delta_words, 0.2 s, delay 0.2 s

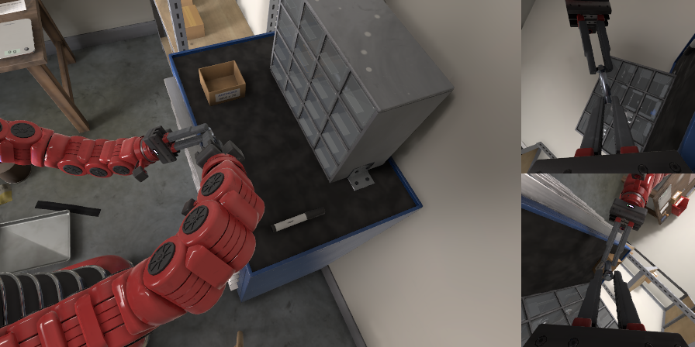R -56 541 330, -20 60 78, -69 -65 32, 18. L -79 585 379, 88 -47 5, 46 82 -35, 12. Camera 699, 7 90 43, 100 -8 0

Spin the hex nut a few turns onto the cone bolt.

R away 1 tipnear 12 cw 38 tipleft 49 close 6 L right 0 tipaway 0 close 12
